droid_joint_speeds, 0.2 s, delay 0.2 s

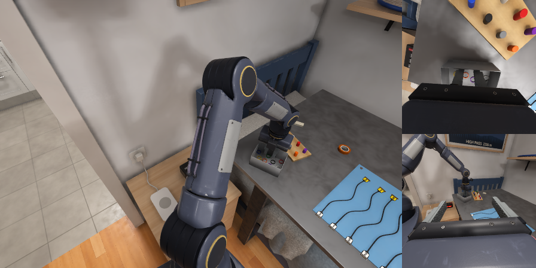R joints 15 16 -2 124 74 74 27, 418 -94 260, 24 97 -7, 96 -23 14, 110. L joints 26 36 6 90 -32 45 28, 520 400 34, 7 4 -100, 49 -87 0, 23. Torso joints 521. Camera 41 71 698, 31 61 -73, 88 -47 -2

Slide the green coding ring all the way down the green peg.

[0.00, 0.00, 0.00, 0.00, 0.00, 0.00, 0.00, 0.00, 0.02, 0.04, -0.01, 0.00, -0.01, -0.05, -0.01, 0.79, 0.000]
